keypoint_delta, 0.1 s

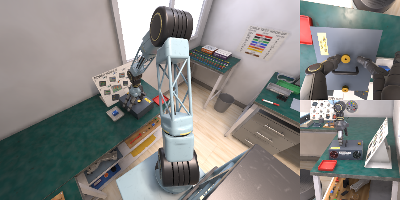R -106 751 696, 0 100 0, -70 0 -72, 44, tips 0 -37 176, 30 125 157, 0 30 178, -30 125 157. Camera 862, 0 73 69, 100 0 0

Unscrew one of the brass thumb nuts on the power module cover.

R509499510487502490497498499t500506499i500500499m500500500r500500499
